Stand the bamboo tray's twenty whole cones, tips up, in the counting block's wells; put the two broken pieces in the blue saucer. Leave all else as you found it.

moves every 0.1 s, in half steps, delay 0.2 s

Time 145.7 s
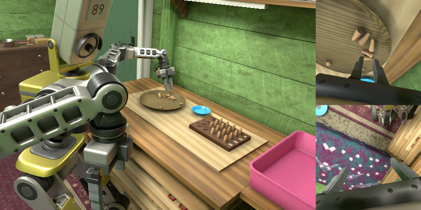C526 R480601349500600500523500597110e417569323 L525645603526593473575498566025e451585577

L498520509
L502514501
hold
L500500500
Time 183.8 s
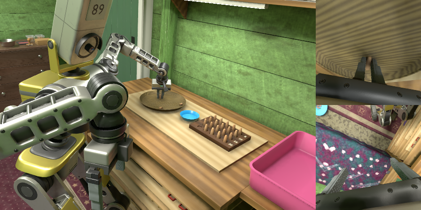C526 R480601349500600500523500597110e417569323 L513654595499593536400500497015e449572575

L526448451479494487500
L541458422463490481500
L557476398452490476500
L565488386443488474500
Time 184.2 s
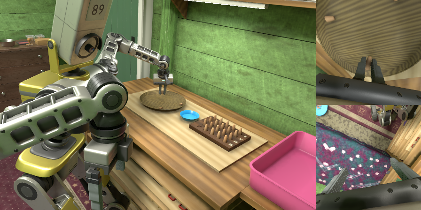C526 R480601349500600500523500597110e417569323 L520645583508598517401510492015e445573575

L566496382436486473500
L566498382432486475500
L566498382430486476500
L566498382429488481500
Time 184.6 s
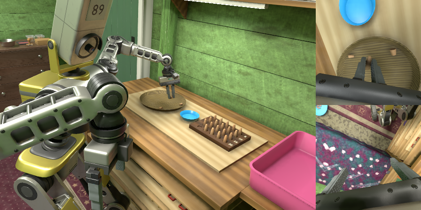C526 R480601349500600500523500597110e417569323 L532644561524595479404519477015e448577576

L564500384428488482500
L563500385429490484500
L563500388434492487500
L562500392440494490500
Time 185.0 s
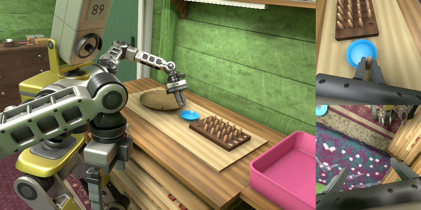C526 R480601349500600500523500597110e417569323 L545643536538569438409514461015e456584577

L558502400446496492500
L551508411459498496500
L542514425471500496500
L526518449484500497500
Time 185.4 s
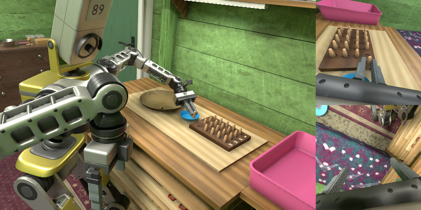C526 R480601349500600500523500597110e417569323 L558644513542536417411501455015e470591574

L515518471
L508510488
hold
hold
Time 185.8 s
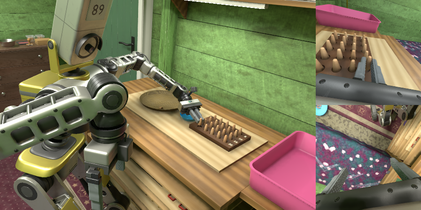C526 R480601349500600500523500597110e417569323 L561647507543532415411500455015e477594571

hold
L498506499500500503490
L500512497
L500516497500500503500
L500514500
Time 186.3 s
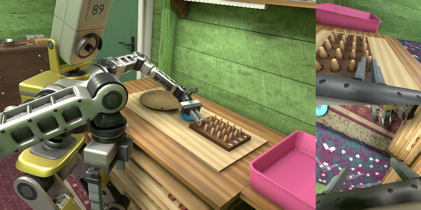C526 R480601349500600500523500597110e417569323 L561648507542533415411499455014e478595571

L500508500
L500504500500500500511
hold
hold
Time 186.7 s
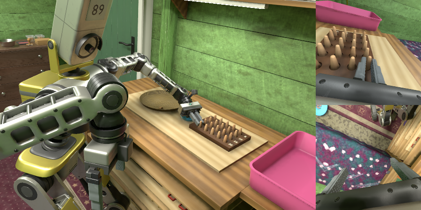C526 R480601349500600500523500597110e417569323 L561650507542533416411499455025e478595571

hold
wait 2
L492492515
L487486531502498501500
L481480550504496511500
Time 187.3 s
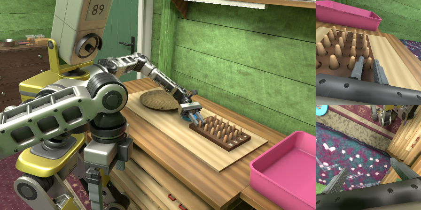C526 R480601349500600500523500597110e417569323 L560649509542533416411499455025e477595571

L477478560504494522500
L479480561508490533500
L481486555511486539500
L485490551513484543500
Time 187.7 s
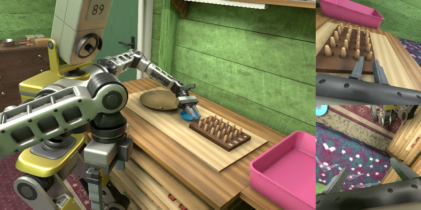C526 R480601349500600500523500597110e417569323 L556645521540545420415485449025e470591574

L487494552513480546500
L485496553516476549500
L484498555518472550500
L484500558519466551500
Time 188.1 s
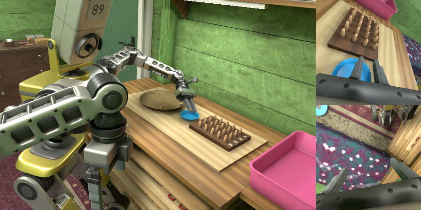C526 R480601349500600500523500597110e417569323 L553643532533565432433466434025e465588575

L483502562521460552500
L480502565525454554500
L479502567531450553500
L479502572533446550500
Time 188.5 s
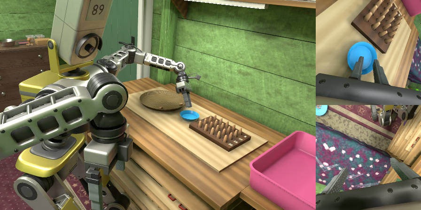C526 R480601349500600500523500597110e417569323 L549643545522586453471460413025e465587575

L477504578537442546500
L476504582541438541500
L475506584541440535500
L477512575531454525500
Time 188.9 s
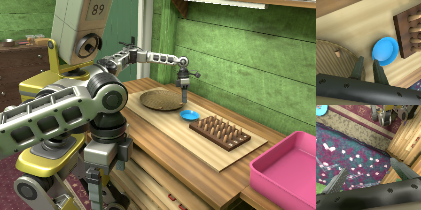C526 R480601349500600500523500597110e417569323 L544644560507598481516480403025e468588574

L481516558521472516500
L488520535512486508500
L497522513
L499514502
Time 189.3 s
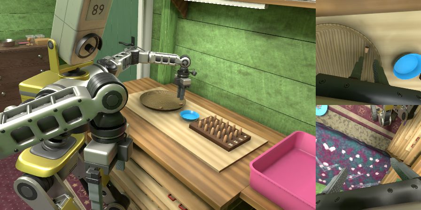C526 R480601349500600500523500597110e417569323 L540647573497600499541500409025e470589574

hold
L500500500
hold
L500502500500500500492
L500508503
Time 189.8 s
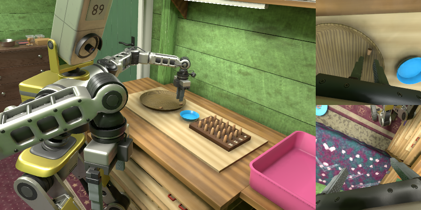C526 R480601349500600500523500597110e417569323 L540649573497600499541500409025e470589574

L499516504
L500520503
L500522500
L500524500
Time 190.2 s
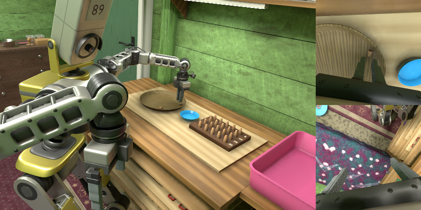C526 R480601349500600500523500597110e417569323 L540651574497600499541501409017e470589574

L500526500
L500520500
L500512500
hold
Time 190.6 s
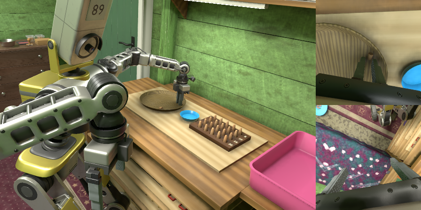C526 R480601349500600500523500597110e417569323 L540656573497600499541500409017e471590574

hold
L500500500498500499490
hold
hold
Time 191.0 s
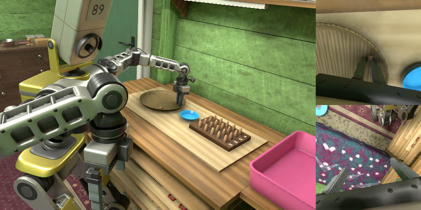C526 R480601349500600500523500597110e417569323 L540657574497600498541500409009e471590574

hold
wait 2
L500486500
L503470497
L519452487500492500500
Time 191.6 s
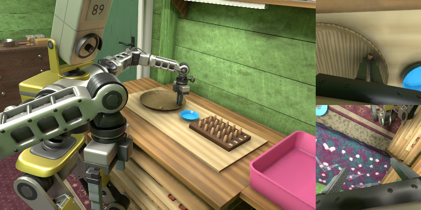C526 R480601349500600500523500597110e417569323 L540656573497600498541500409009e471589574

L539446476500480500500
L567454460500464500500
L587470446502454501500
L599490438502450501500
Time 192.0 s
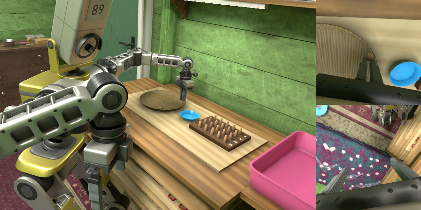C526 R480601349500600500523500597110e417569323 L548646569498600498553499415009e477591571

L598504439500452500500
L576514452500464500500
L552518468500478500500
L526520485501490498500
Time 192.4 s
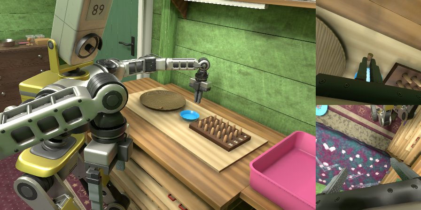C526 R480601349500600500523500597110e417569323 L568645556497600497578500437009e497596559

L510518495501496498500
hold
L502504501
hold
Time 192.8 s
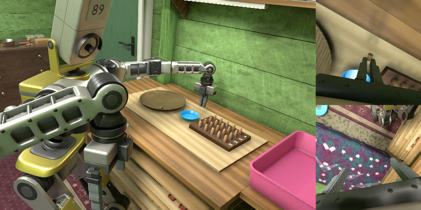C526 R480601349500600500523500597110e417569323 L571649554498600497581500441009e500597556

L500500500
L498500499
L492500493
L483500486
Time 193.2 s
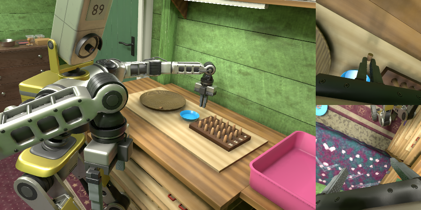C526 R480601349500600500523500597110e417569323 L571649554498600497581500441009e500597556

L471500475
L462500464
L453500459
L449500455
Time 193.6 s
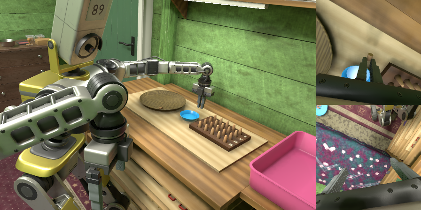C526 R480601349500600500523500597110e417569323 L565649549498600498581500441009e495597560

L450500457
L458498460
L468500470
L477502480
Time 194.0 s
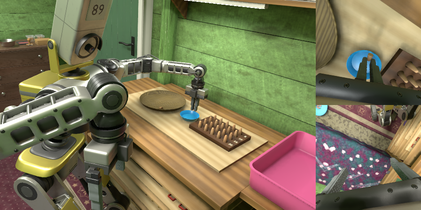C526 R480601349500600500523500597110e417569323 L554649539498600498581500441009e488596565

L488516489
L497530497
L500534500
L500530500
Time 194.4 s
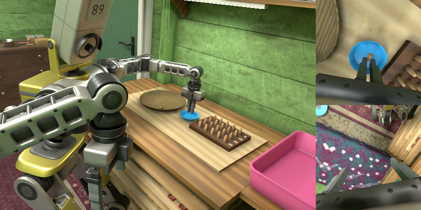C526 R480601349500600500523500597110e417569323 L552652538498600498581500441009e487597566

L500520500
L500512500500500500516
hold
hold
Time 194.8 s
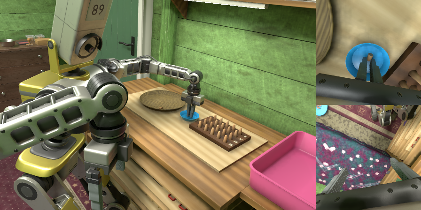C526 R480601349500600500523500597110e417569323 L552657538498600497581500441014e487598566

hold
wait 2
L500482500
L497464503500504500500
L481452510500520500500
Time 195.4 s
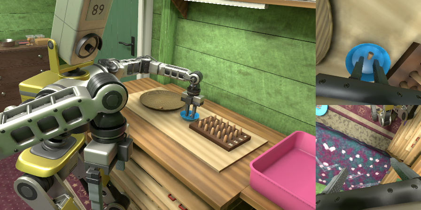C526 R480601349500600500523500597110e417569323 L552657538498600498581500441025e487597566

L463450518498540499500
L452460525500562497500
L445474529501578498500
L444486528500584500500
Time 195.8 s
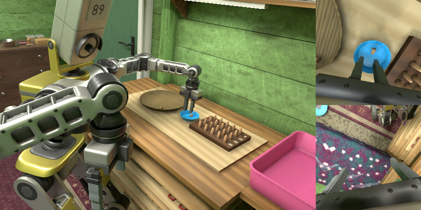C526 R480601349500600500523500597110e417569323 L547647540498600497567499426025e480593570

L445492526500586500500
L446496525502586501500
L448498526502586501500
L447500528502586501500e443480514
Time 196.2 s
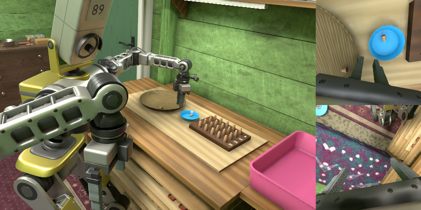C526 R480601349500600500523500597110e417569323 L534644547498600500504500400025e468587574

L444502528500586500500
L442502529499584502500
L441504531500578503500
L445508526500560503500
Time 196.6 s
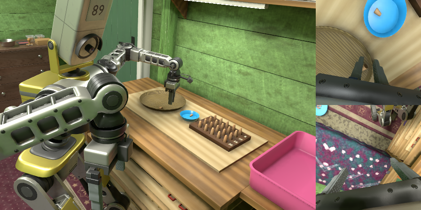C526 R480601349500600500523500597110e417569323 L522644553498600502445500417025e455582577

L455512522502538501500
L473516513500518500500e472496499
L489520506
hold
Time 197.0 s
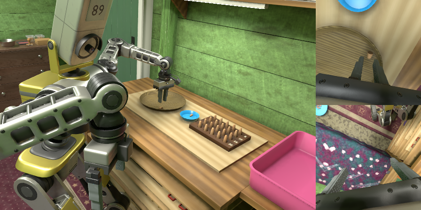C526 R480601349500600500523500597110e417569323 L513646558498600503422500438025e446578576

hold
L500500500
hold
L500502500500500500495
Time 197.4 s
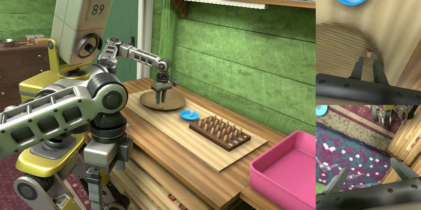C526 R480601349500600500523500597110e417569323 L512648558498600503421500438025e446579576

L499508502500496500500
L497516503500494500500
L497520503
L499522502
L500524500
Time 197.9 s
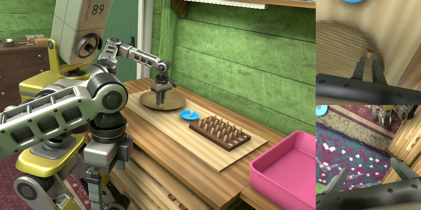C526 R480601349500600500523500597110e417569323 L512651558498600502423500436020e446579576

L500526500
L500520500
L500512500
hold
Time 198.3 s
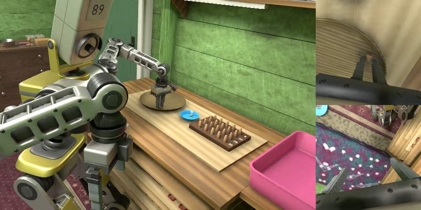C526 R480601349500600500523500597110e417569323 L512656558498600503423500436020e447579577

hold
L500500500500500500491
hold
hold
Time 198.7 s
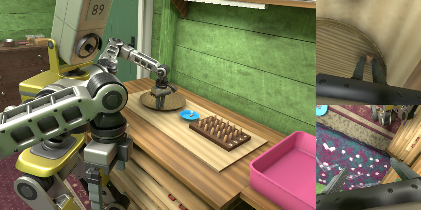C526 R480601349500600500523500597110e417569323 L512656558498600503423500436014e447579577

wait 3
L500484500
L505466497500498500500
L524452484500490500500
L549448468500478500500
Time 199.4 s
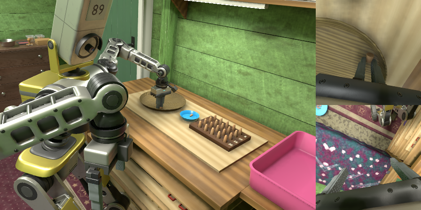C526 R480601349500600500523500597110e417569323 L512653558498600503423500436014e447579577

L576458449500466500500
L596474435500456500500
L606492430500452500500
L605502432500452500500
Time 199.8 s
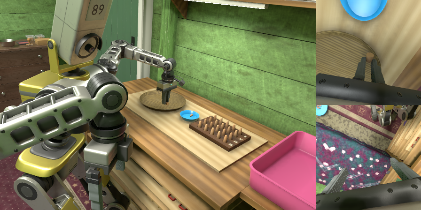C526 R480601349500600500523500597110e417569323 L527644548497600502440500420014e462585576

L584510443500464500500
L561514458501476498500
L533518478
L512518492
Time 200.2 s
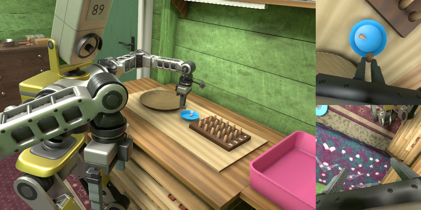C526 R480601349500600500523500597110e417569323 L545646536496600501464500407014e483594568

L503512500500500500500
hold
hold
hold
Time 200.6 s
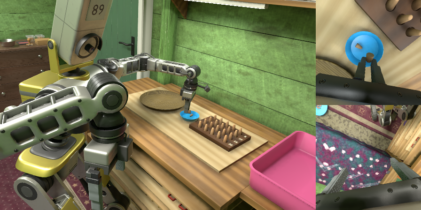C526 R480601349500600500523500597110e417569323 L547648535497600501466500406014e485595567

L500514506500500500490
L501530511
L499536510
L500530503
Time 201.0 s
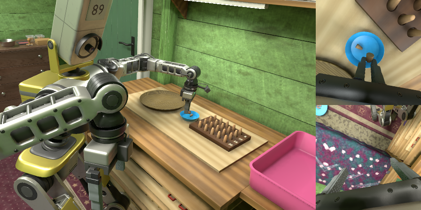C526 R480601349500600500523500597110e417569323 L547651536496600502465500406014e484596568

L500520500
L498512499500500500511
L500506500
hold
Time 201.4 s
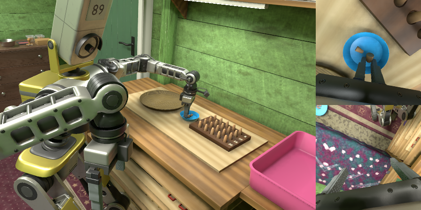C526 R480601349500600500523500597110e417569323 L547656536496600501465500406025e484597568

hold
hold
hold
L500484500
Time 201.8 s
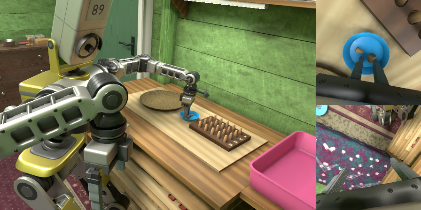C526 R480601349500600500523500597110e417569323 L547656537496600501466500406025e484597568

L497464497
L484440488
L464426474
L443418461
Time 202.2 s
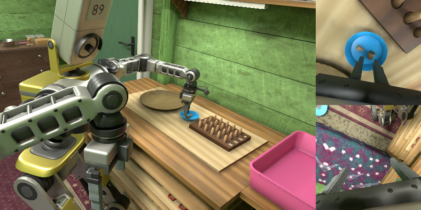C526 R480601349500600500523500597110e417569323 L544647535497600501465500406025e483595568

L430420452500500500540
L430430455500500500540
L439442460499500502540
L458458472499500502540
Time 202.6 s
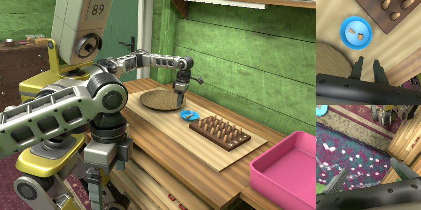C526 R480601349500600500523500597110e417569323 L532633527498600502465501406058e479591571

L476472482499500502540
L491486492500500503514
L497496497
hold
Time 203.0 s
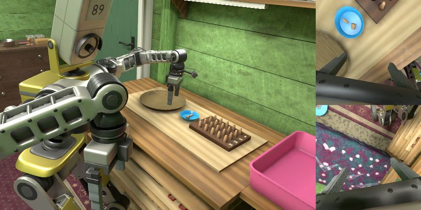C526 R480601349500600500523500597110e417569323 L526626523497600501465500406110e478590571

hold
hold
hold
hold
